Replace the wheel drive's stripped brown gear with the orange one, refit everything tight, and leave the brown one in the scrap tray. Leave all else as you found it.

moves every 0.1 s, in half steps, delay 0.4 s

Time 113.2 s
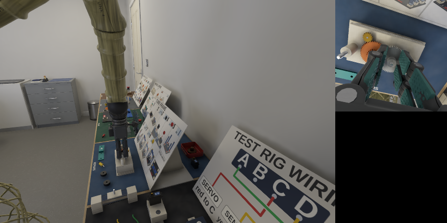C520 R450610415500600500531500405023e458448355

R485458511500500500522
R460460529
R438472545e472476547
R420494557e470488576
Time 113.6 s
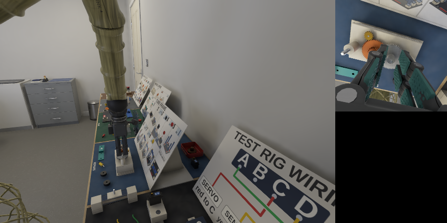C520 R450606415500600500531500405023e457446351

R413512563e467498599
R412522565e461504607
R414530561e460512607
R418540557e459522609
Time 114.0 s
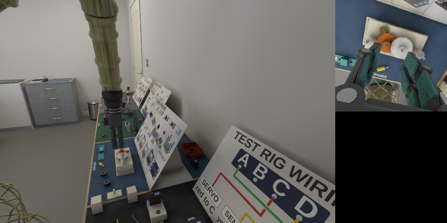C520 R443598421500600500531500405045e453440353

R435546546e464526596
R460552529e475532574
R484538513e489524543
R495516502e498512516
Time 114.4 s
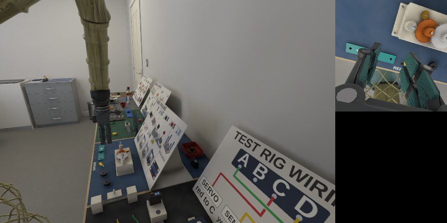C520 R426601433500600500531500405045e444441376

hold
R498500499500500500500
R500500500
R499512502500500500494
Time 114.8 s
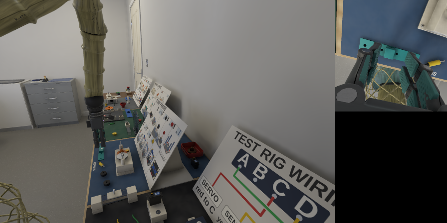C520 R414612442500600500531500405045e438447393

R498530504
R496544505
R498544504e492530536
R499532502e497524523
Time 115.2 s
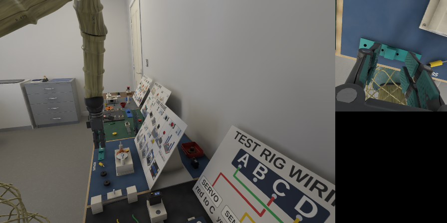C520 R414612442500600500531500405045e438447393

R499514497
hold
hold
R499500502500500500470
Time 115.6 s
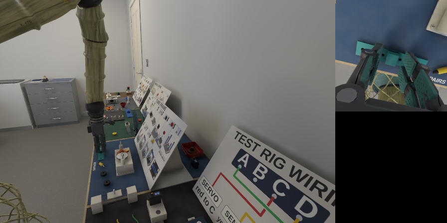C520 R414620443500600500531500405039e437452400

hold
hold
hold
hold
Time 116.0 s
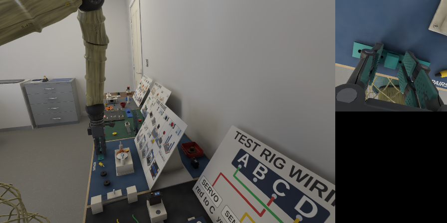C520 R413622442500600500531500405039e437453401

hold
R500480500
R501456498
R507430494e513456443
